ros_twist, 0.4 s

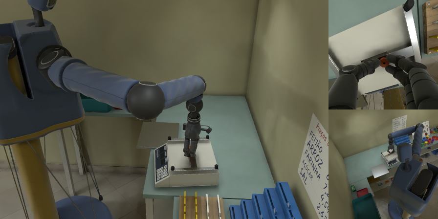R 582 -533 128, 0 0 -100, -75 -66 0, 13, tips 0 -19 176, 15 17 177, -15 16 177. Base. Camera -79 -1553 1048, 39 78 -49, 89 -45 -1

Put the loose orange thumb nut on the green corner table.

twist: {linear: {x: -0.001, y: 0.003, z: -0.002}, angular: {x: -0.02, y: -0.01, z: 1.79}}
gripper: {position: 0.000}
thumb: {thumb_x: 0.000, thumb_y: 0.000, thumb_z: 0.000}
index: {index_x: 0.000, index_y: 0.000, index_z: 0.000}
middle: {middle_x: 0.000, middle_y: 0.000, middle_z: 0.000}
cmd_vel: {linear: {x: 0.000, y: 0.000}, angular: {z: 0.000}}
